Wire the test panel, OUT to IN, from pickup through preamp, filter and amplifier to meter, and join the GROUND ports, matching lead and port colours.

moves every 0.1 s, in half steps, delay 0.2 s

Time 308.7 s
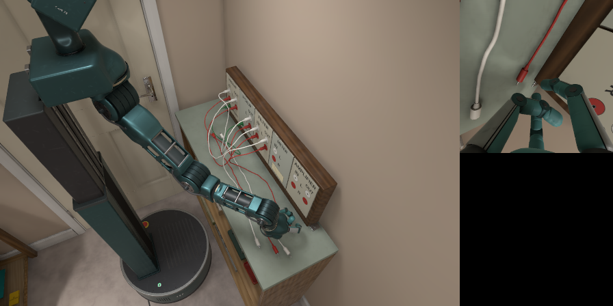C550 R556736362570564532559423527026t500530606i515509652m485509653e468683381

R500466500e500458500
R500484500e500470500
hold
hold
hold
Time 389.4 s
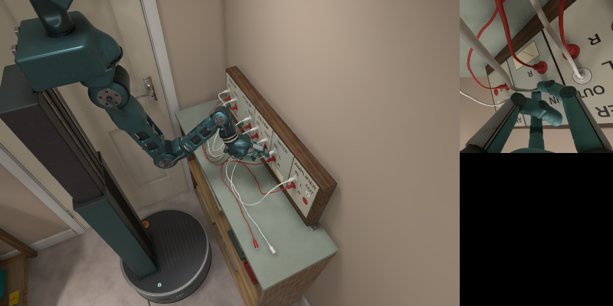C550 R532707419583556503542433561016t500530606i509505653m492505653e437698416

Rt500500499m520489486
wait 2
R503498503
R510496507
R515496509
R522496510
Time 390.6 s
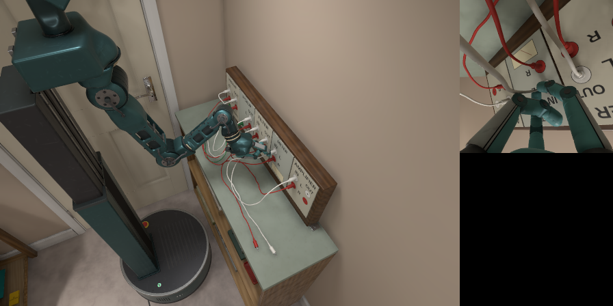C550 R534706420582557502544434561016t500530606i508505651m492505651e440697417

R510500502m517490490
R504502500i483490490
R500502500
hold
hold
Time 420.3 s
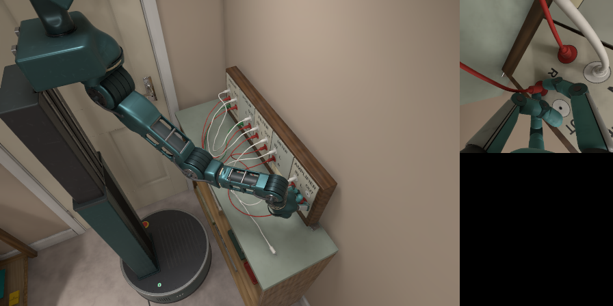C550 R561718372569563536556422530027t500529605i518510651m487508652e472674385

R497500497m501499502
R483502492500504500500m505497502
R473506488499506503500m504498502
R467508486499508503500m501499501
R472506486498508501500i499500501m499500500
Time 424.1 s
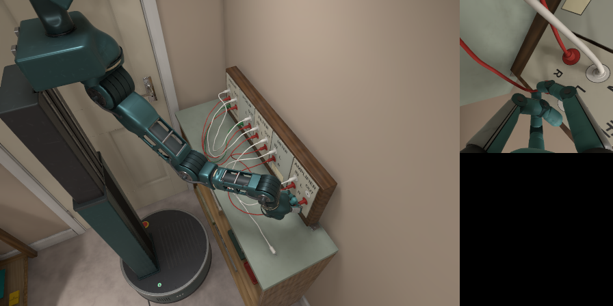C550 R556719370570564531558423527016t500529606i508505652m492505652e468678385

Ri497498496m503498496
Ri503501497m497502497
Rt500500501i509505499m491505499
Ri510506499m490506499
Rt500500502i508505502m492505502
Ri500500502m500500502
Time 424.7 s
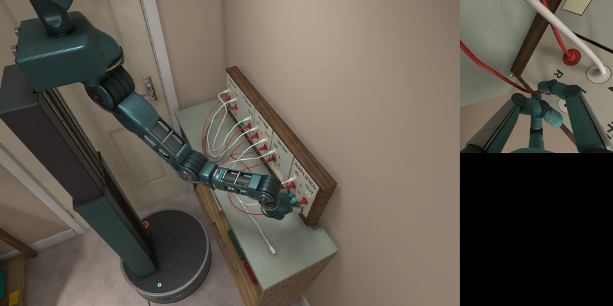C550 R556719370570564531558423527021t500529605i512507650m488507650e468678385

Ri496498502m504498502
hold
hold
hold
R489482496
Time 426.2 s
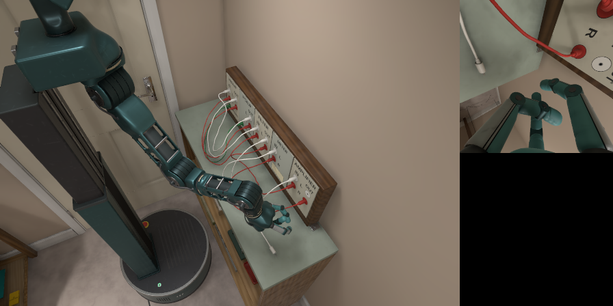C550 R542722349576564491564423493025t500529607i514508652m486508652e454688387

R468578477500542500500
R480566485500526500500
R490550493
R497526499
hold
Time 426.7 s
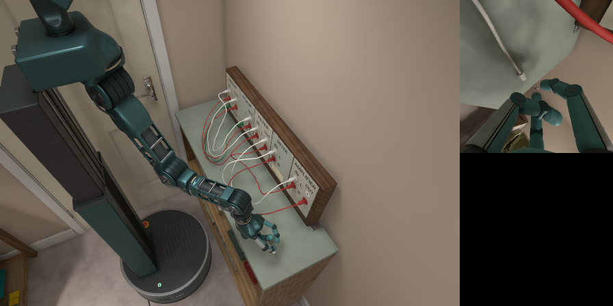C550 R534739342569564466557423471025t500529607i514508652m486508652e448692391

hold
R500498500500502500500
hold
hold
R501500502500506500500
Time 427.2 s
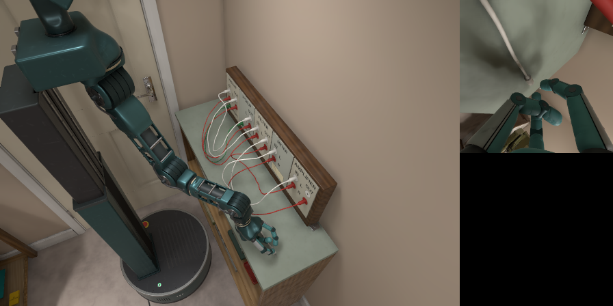C550 R534742342568564465557423471025t500529607i514508652m486508652e448692391

R502500504500516500500
R504500505500528500500
R504500505500536500500
R504500505500544500500
R505500506500550500500
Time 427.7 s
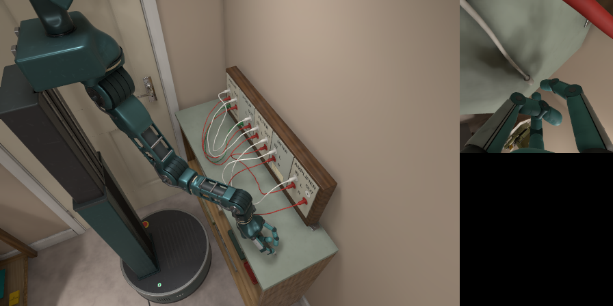C550 R534742342564564458553423465025t500529607i514508652m486508652e449692392

R507500506500554500500
R509500505500554500500
R506500504500548500500
R505498502500540500500
R503500503500530500500
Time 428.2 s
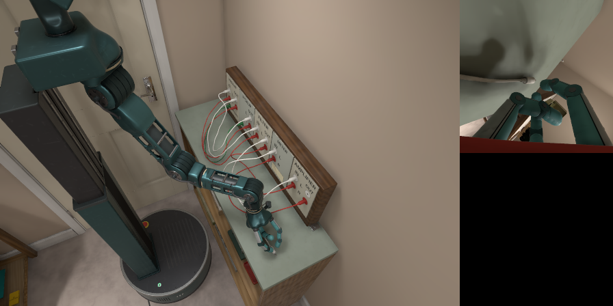C550 R535742343537564432531423444025t500529607i514508652m486508652e459687395

R503498501500520500500
R500500500
hold
hold
hold
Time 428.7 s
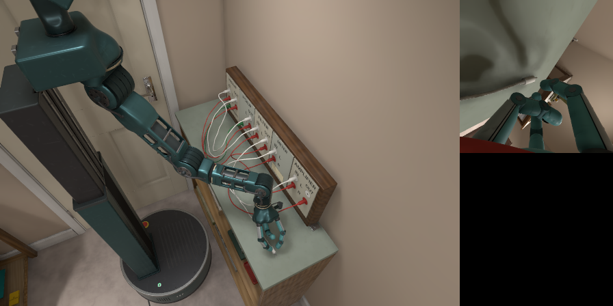C550 R536742343523564426519423439025t500529607i514508652m486508652e463684395

hold
hold
R499502498
hold
hold
hold
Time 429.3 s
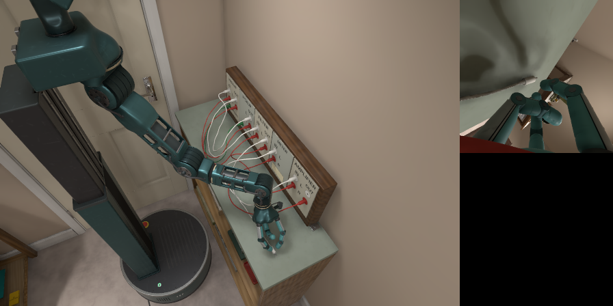C550 R535743343523564427520423439025t500529607i514508652m486508652e463684395

R501514502499502498500
R499530503497504499500
R499536503
R501532502
R500526500
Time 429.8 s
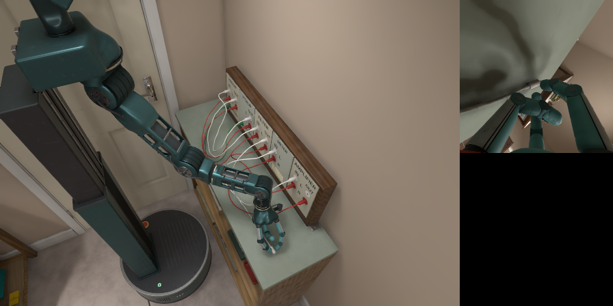C550 R535747343522563425518422440025t500529607i514508652m486508652e464684395

R500518500
R496516502i500500501m501499500
Ri500500502m502499501
Ri501500503m503498501
hold
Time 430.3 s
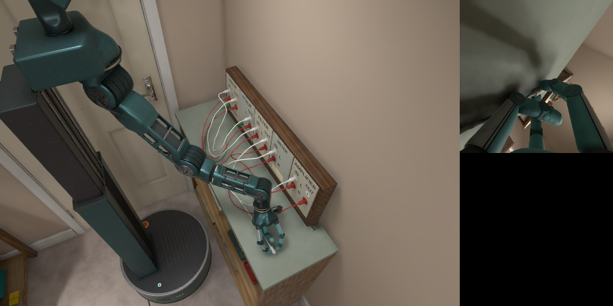C550 R536749343523562425517421441025t500529607i514508652m485508652e465682395

Ri491495499m511494498
Ri481489488m520488488
Ri481489487
hold
R496518500503500503500i483490489m517490489
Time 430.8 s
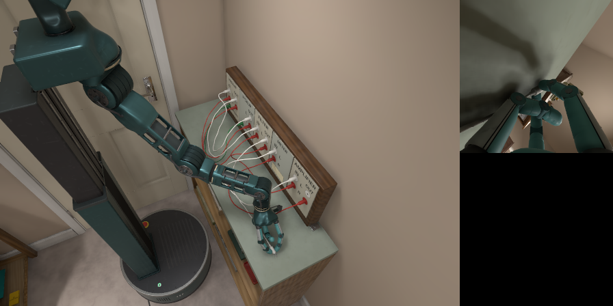C550 R536749343523561424517421441021t500529607i511507653m487507654e465683395

Ri482490489m518489489
hold
R496518502
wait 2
R496514502
R496508502t500500499
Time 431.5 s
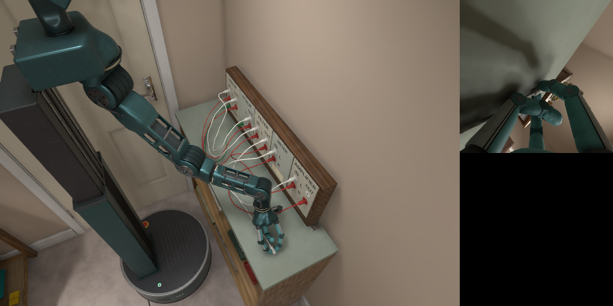C550 R536749343523561424517421441021t500529607i511506652m487507653e465683395

R496504502
R496498502
R496488502
R496480502
R500482500
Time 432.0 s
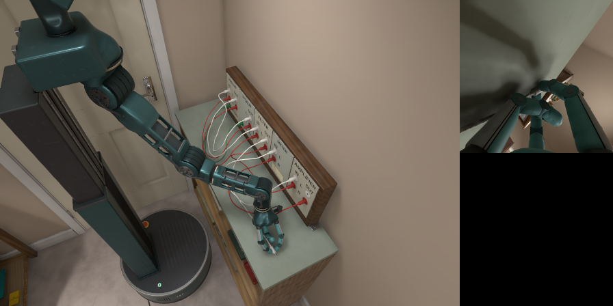C550 R535748343522563425518422440021t500529606i511506652m488507653e464684395

hold
hold
hold
hold
R498500501
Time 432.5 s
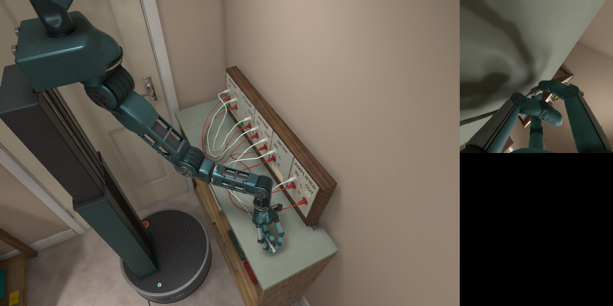C550 R535746343522563425518422440021t500529606i511506652m488507653e464684395

R498498501
R492482501500498500500
R485464500500494500500
R480448500500480500500
R480440500500466500500
R483442501500454500500
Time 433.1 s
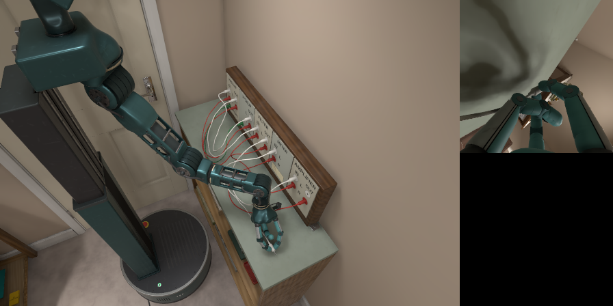C550 R534741343525563426520422441021t500529606i511506652m488507653e459687396

R487448501499448503500
R489452500499446503500
R493454499501444502500
R494454501500444500500
R496454500500444500500
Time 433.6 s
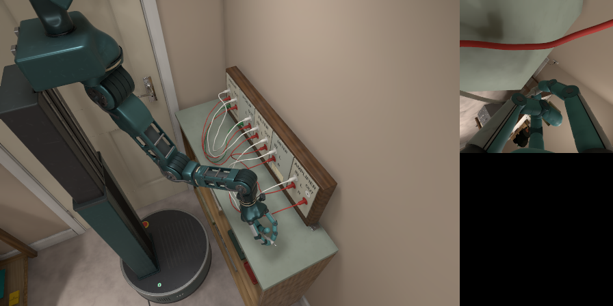C550 R530727344553563444544423454021t500529606i511506652m488507653e449692395

R496456502501444502500
R502456505499444503500
R513458514497444499500
R523462522498444496500
R533466534498444496500
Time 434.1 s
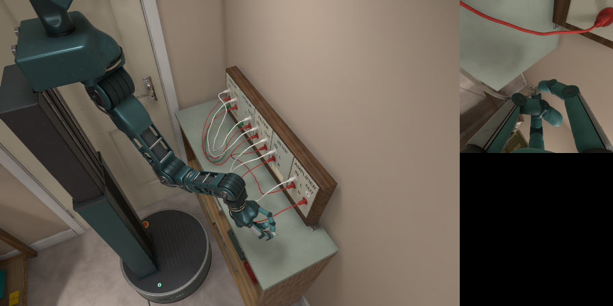C550 R530717345572564473560423478021t500529606i511506652m488507653e448691390

R545470546497444497500
R557474558497444499500
R566476564499444503500
R570482563501452506500
R567488555501464508500
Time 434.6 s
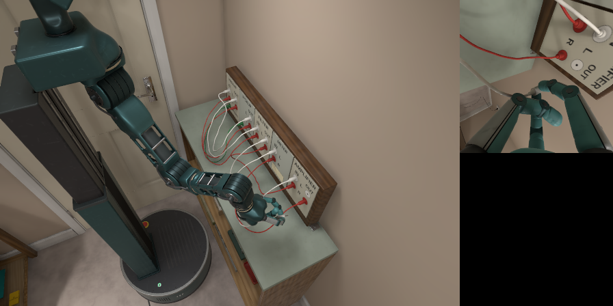C550 R540708356578562510561422510021t500529606i511506652m488507653e455686385

R556498541500478504500
R540502526499490503500
R519504513
hold
R500500500
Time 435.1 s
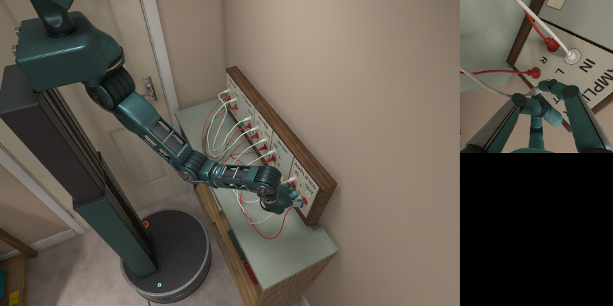C550 R555706369569566531560425528021t500529606i511506652m488507653e470675384

hold
hold
hold
hold
hold
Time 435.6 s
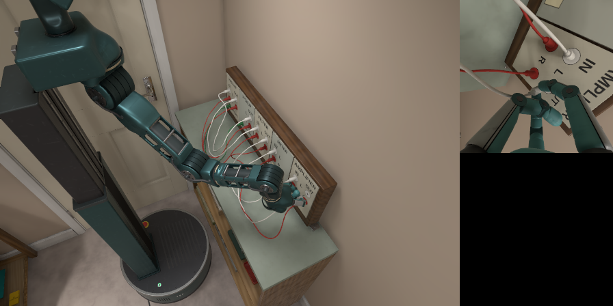C550 R556706370569566531560425527021t500529606i511506652m488507653e470675384

hold
hold
hold
hold
hold
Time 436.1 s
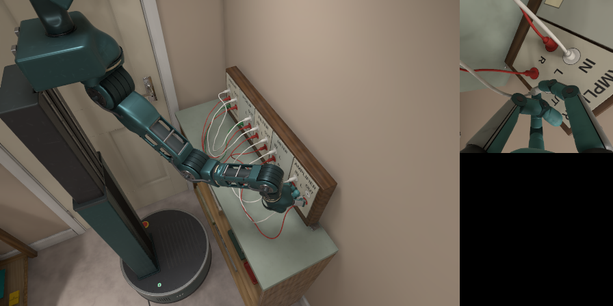C550 R556706370569566531560425527021t500529606i511506652m488507653e470675384

R500500500501500497500
R502498504504508494500
R504498505504516489500
R508498507503514492500
R510500507
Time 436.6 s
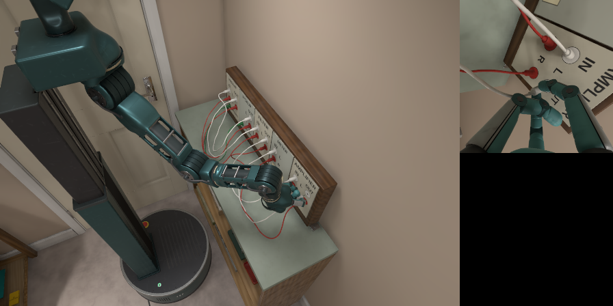C550 R556706370572563529558422524021t500529606i511506652m488507653e469676384

R511498504
R510500502
R508500503
R506500504
hold
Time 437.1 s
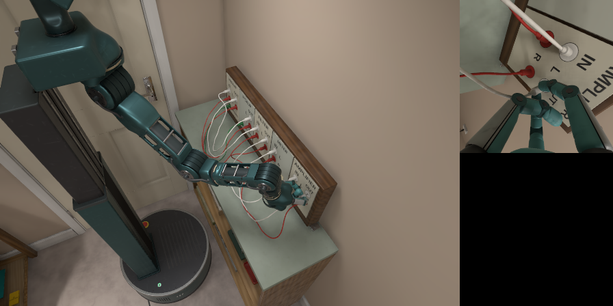C550 R559706371575561526558421521021t500529606i511506652m488507653e468677386

hold
hold
hold
R503500503
R505500502
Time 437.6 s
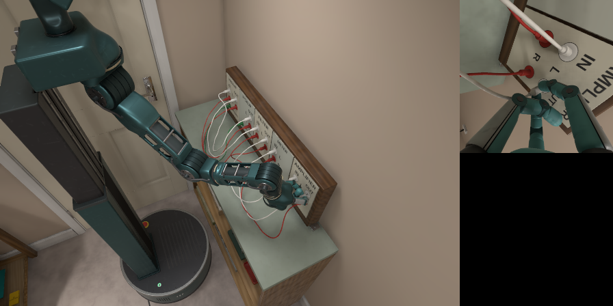C550 R559706371575561526557421521020t500529606i511506652m488507653e469677386

R508500503
R511500504
hold
R508500503
hold
hold
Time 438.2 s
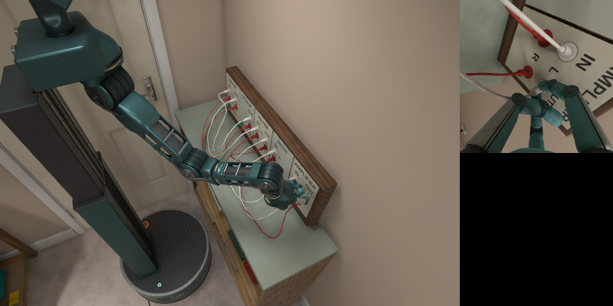C550 R560706372575561527558421521021t500529606i511506652m488507653e470676386

hold
hold
R505500502
R508500503
R511500506
hold
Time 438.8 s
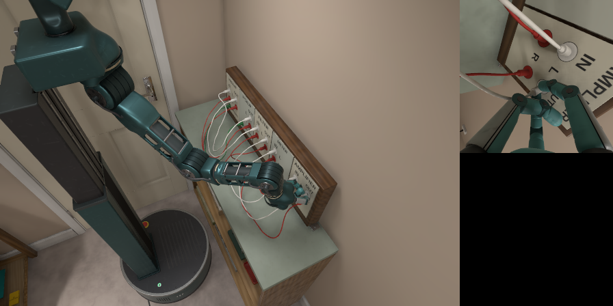C550 R560706372575561527558421521021t500529606i511506652m488507653e470676386

hold
R505500502
R503500501
hold
hold
Rt500500501i500500499m500500499
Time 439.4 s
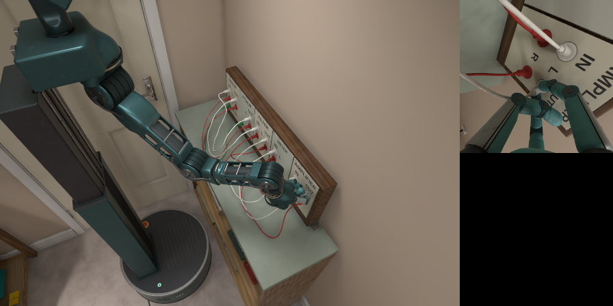C550 R560706372575561526557421521020t500529606i511506652m488507653e470676386

Rt500500499i511506500m489506500
Ri510506499m490505499
Ri510506499m490506499
Ri501501500m499500500
Rt500500501i497498501m503498501
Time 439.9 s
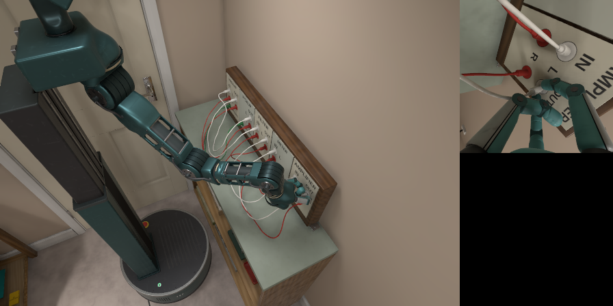C550 R561706372575561527557421521031t500529605i518510652m481511652e470676386

Ri495497502m505497501
Rt500500501
Rt500500501i498499500
hold
hold
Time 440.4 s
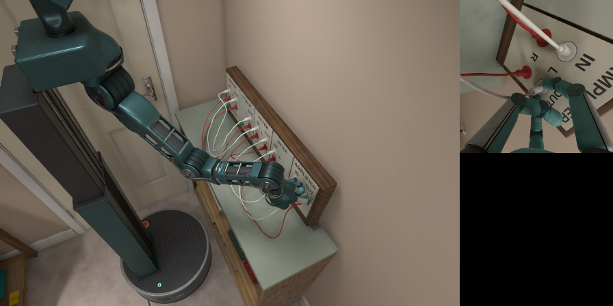C550 R561706372575561527557421521029t500529606i517510653m482510653e470676386

R488502492499494503500
R476504487499490503500
R471504485498488505500
R473506488498490505500i501500500
R483504492499494503500
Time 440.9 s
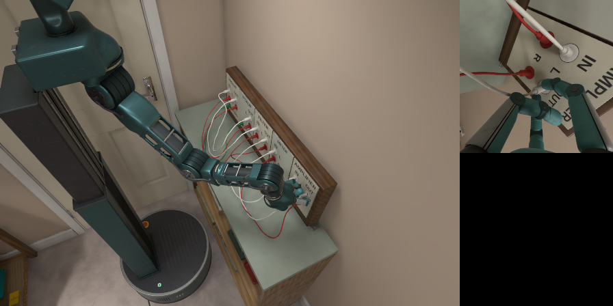C550 R558707371573562529558422524029t500529607i516509652m483510653e469676385

hold
R500500500
hold
Ri491495500m508495500
Ri487493498m513493498
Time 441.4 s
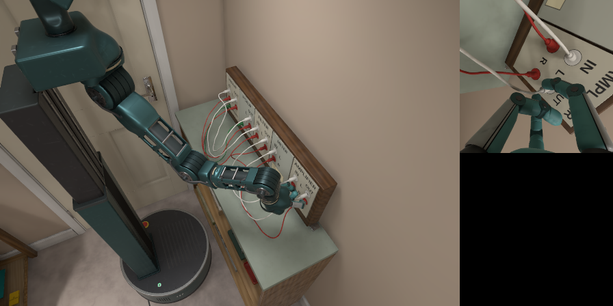C550 R555707369570564532558423526029t500529607i517510652m483510653e468677384

Ri488493497m512493497
hold
Ri490494495m511494494
Ri486492492m515491491
Ri482490489m518489489
